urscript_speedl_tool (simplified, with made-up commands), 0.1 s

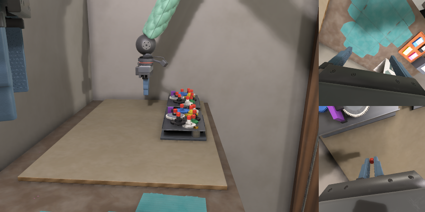R -58 266 1223, 0 100 1, -11 1 -99, 13. L -149 59 274, 0 100 0, 34 0 -94, 110. Base. Camera 1153, 0 26 97, 100 0 0

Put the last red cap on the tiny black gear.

right: speedl(in_tool([0.186, 0.145, -0.068, 0.02, 0.01, 0.10]), a=5)
right: rq_move(255)
left: speedl(in_tool([0.000, 0.000, 0.000, 0.00, 0.00, 0.00]), a=5)
left: rq_move(0)
set_base([0.000, 0.000, 0.00])
